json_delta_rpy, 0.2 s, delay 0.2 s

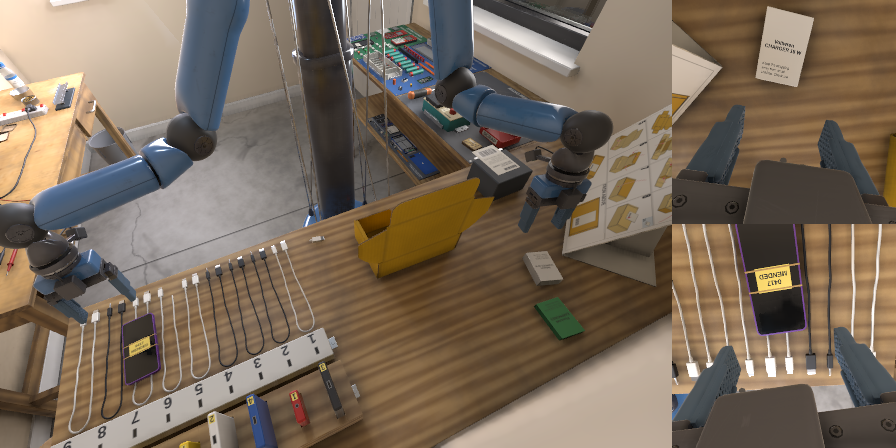R 348 -691 111, 21 2 -98, 10 -99 0, 87. L 558 260 105, 17 -5 -98, -30 -95 0, 68. Base. Camera 796 -313 688, -59 19 -78, 38 92 -6

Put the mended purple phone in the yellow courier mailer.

{"left": {"position": {"x": 0.3, "y": 0.0, "z": -0.2}}, "base": {"forward": 12.9, "left": 1.0, "turn_left": 0.0}}
